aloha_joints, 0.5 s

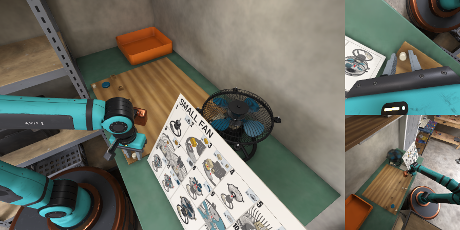R joints 20 -20 127 0 73 -66, 420 -131 22, 0 0 -100, -72 70 0, 32. Base. Camera 385 -523 637, 31 59 -74, 86 -51 -5
[0.350, -0.342, 2.213, -0.001, 1.267, -1.150, 0.29, 0.000, 0.000, 0.000]

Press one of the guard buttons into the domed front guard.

[0.350, -0.343, 2.205, -0.001, 1.277, -1.149, 0.00, 0.000, 0.000, 0.000]
